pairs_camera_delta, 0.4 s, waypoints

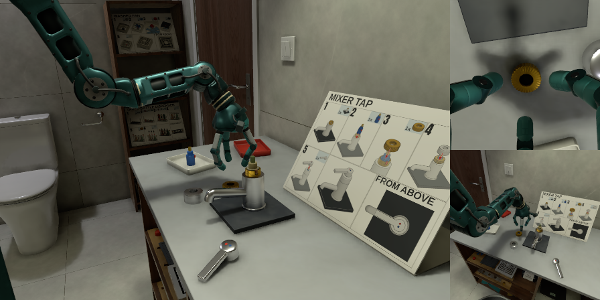R 19 31 924, 5 95 31, -96 -4 27, 55, tips 0 -34 152, 31 18 153, -32 18 153. Camera 1229, -4 -95 -31

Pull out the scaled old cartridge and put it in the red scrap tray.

position x=+25 y=-42 z=-78 rotation rx=+0.2 ry=+7.3 rz=+2.7 grip=-19 thumb thumb_x=+0 thumb_y=+10 thumb_z=-1 index index_x=-11 index_y=-7 index_z=-2 middle middle_x=+11 middle_y=-6 middle_z=-2
